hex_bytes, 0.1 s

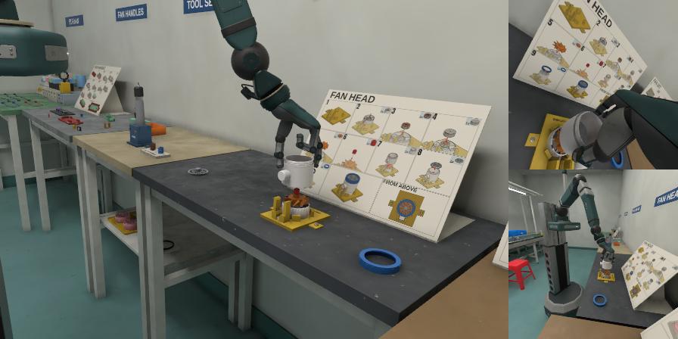R 105 212 816, 2 100 -8, 98 0 18, 43, tips 16 6 125, 15 84 125, 6 44 63. Base. Camera 343, 1 27 96, 100 -4 0

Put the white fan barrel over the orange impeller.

8038018357F47F67F5B54800800800800800800800800800800800800
